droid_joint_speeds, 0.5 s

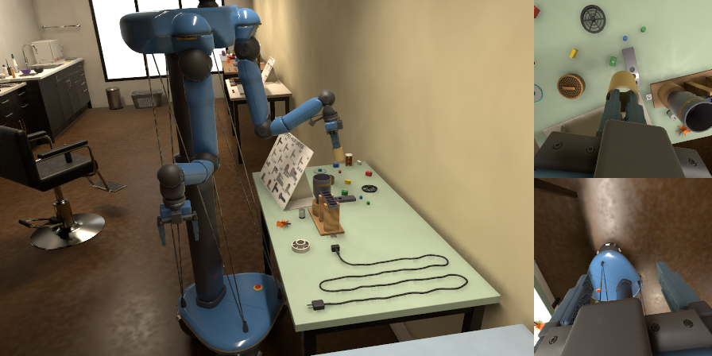R joints 80 -6 117 0 -111 -25, 135 -520 189, 0 0 -100, -82 -58 0, 94. L joints 11 3 120 2 -111 -4, 465 284 260, 21 1 -98, 10 -99 1, 12. Torso joints 833. Base. Camera 855 -1463 886, -36 84 -40, 93 37 -5

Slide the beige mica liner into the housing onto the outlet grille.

[0.00, 0.00, 0.00, 0.00, 0.00, 0.00, 0.00, -0.75, -0.11, 0.19, -0.04, 0.00, 0.31, 0.85, 0.000, 0.000, 0.000, 0.000]
